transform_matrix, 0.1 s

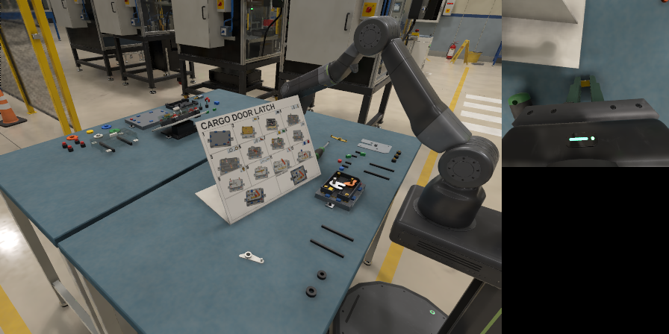R 650 -37 18, 1 42 -91, 100 -2 0, 16. Base. Camera 141 887 553, 51 -69 -52, -80 -60 2
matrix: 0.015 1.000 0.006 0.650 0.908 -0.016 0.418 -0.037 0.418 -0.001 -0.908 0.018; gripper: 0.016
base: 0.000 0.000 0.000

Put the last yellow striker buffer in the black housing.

matrix: 0.015 1.000 0.006 0.650 0.908 -0.016 0.419 -0.037 0.419 -0.001 -0.908 0.030; gripper: 0.000
